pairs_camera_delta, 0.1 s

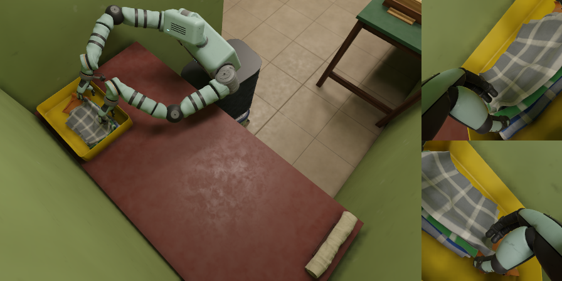R -634 -227 1291, -2 41 91, -71 64 -30, 34, tips 13 16 105, 18 62 105, 3 63 105. L -510 -111 1241, -2 41 91, 71 -63 30, 34, tips 13 -16 104, 18 -62 105, 3 -63 105. Base. Camera 1178, 1 -40 -91

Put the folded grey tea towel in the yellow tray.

R: position x=+3 y=-10 z=-18 rotation rx=+0.3 ry=+0.2 rz=+0.0 thumb thumb_x=+0 thumb_y=+0 thumb_z=+0 index index_x=+0 index_y=+0 index_z=+0 middle middle_x=+0 middle_y=+1 middle_z=+0 | L: position x=+3 y=-11 z=-17 rotation rx=+0.5 ry=+0.2 rz=-0.1 grip=+1 thumb thumb_x=+0 thumb_y=+0 thumb_z=+0 middle middle_x=+0 middle_y=+1 middle_z=+0 | base forward=+0 left=+0 turn_left=+0.0
